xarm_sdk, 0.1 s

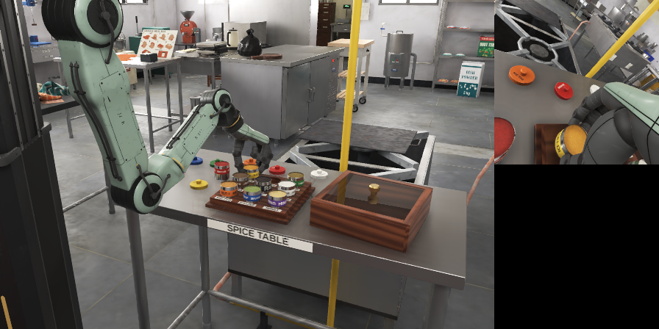R 432 369 59, 0 0 -100, 91 42 0, 42, tips 19 25 149, 31 85 150, 8 86 150, -14 52 67. Base. Camera 331 -898 558, 7 93 -36, 100 -7 0
arm.set_servo_cartesian([432.3, 369.2, 58.5, 180.0, 0.1, 114.7])
arm.set_gripper_position(308)
arm.move_thumb(19.3, 24.6, 148.5)
arm.move_index(31.4, 85.3, 150.1)
arm.move_middle(8.2, 85.6, 149.7)
arm.move_ring(-13.5, 52.2, 67.0)
base.move(0.0, 0.0, 0.0)

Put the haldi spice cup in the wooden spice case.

arm.set_servo_cartesian([431.9, 369.2, 59.1, 179.9, 0.0, 114.7])
arm.set_gripper_position(198)
arm.move_thumb(20.3, 39.5, 145.5)
arm.move_index(30.2, 77.7, 148.6)
arm.move_middle(8.1, 77.9, 147.7)
arm.move_ring(-13.5, 52.3, 67.0)
base.move(0.2, 0.0, 0.0)
